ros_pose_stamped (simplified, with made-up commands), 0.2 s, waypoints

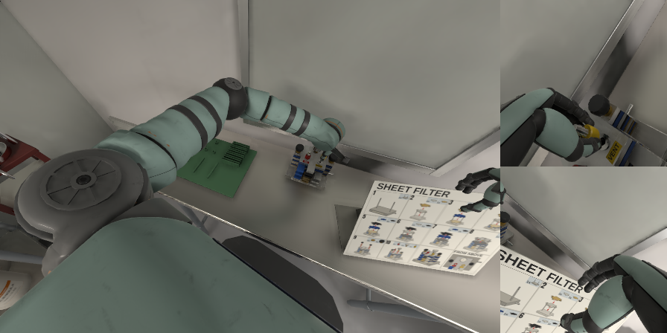R 444 -270 336, 0 0 -100, 100 1 0, 43, tips 12 12 104, 18 67 105, 3 67 106. L 564 19 168, 0 0 -100, -99 14 0, 14, tips 13 -24 104, 18 -50 105, 4 -51 105. Base. Head 33 54. Camera 57 38 670, 50 32 -81, 54 -84 0
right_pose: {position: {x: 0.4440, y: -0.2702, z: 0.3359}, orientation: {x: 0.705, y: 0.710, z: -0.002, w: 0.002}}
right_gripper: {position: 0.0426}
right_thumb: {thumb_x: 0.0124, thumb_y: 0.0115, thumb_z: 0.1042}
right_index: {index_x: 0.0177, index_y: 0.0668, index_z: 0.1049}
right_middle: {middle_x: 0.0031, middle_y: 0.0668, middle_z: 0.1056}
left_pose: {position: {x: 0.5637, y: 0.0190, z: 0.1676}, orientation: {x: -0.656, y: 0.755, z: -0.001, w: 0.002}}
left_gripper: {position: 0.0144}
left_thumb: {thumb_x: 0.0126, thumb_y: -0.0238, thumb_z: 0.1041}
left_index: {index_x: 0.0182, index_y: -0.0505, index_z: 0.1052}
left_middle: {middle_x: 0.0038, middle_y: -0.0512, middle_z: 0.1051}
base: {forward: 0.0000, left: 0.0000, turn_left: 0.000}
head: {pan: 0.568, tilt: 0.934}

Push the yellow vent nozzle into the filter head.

right_pose: {position: {x: 0.4439, y: -0.2699, z: 0.3360}, orientation: {x: 0.705, y: 0.710, z: -0.002, w: 0.002}}
right_gripper: {position: 0.0427}
right_thumb: {thumb_x: 0.0126, thumb_y: 0.0112, thumb_z: 0.1042}
right_middle: {middle_x: 0.0026, middle_y: 0.0674, middle_z: 0.1055}
left_pose: {position: {x: 0.5650, y: 0.0215, z: 0.1630}, orientation: {x: -0.656, y: 0.755, z: -0.001, w: 0.002}}
left_gripper: {position: 0.0005}
left_thumb: {thumb_x: 0.0135, thumb_y: -0.0322, thumb_z: 0.1020}
left_index: {index_x: 0.0176, index_y: -0.0453, index_z: 0.1037}
left_middle: {middle_x: 0.0041, middle_y: -0.0479, middle_z: 0.1038}
head: {pan: 0.567, tilt: 0.934}
